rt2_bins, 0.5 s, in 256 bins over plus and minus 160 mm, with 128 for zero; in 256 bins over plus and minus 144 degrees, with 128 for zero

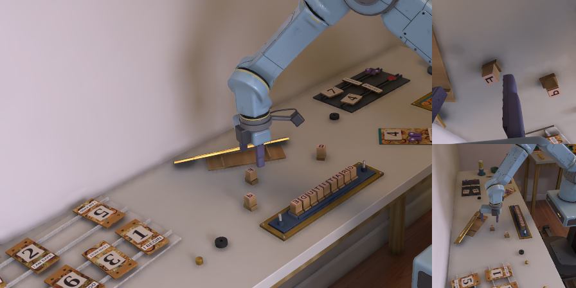R 588 196 65, 0 0 -100, -96 26 0, 72. Camera -297 951 788, 70 -51 -50, -63 -77 -11

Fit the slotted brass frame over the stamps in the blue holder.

0 210 110 126 128 128 119 0
